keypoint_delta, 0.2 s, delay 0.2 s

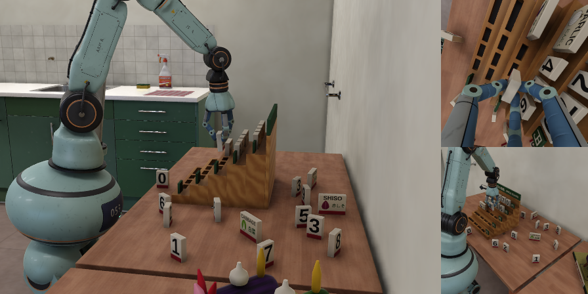R 7 321 1457, 7 99 8, 97 -4 -24, 16, tips 0 -22 147, 11 6 147, -11 8 146. Base. Camera 1333, 0 24 97, 100 0 0

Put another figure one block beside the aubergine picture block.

R513524554516499499487500506t500506498i499498499m503495498 B500500500
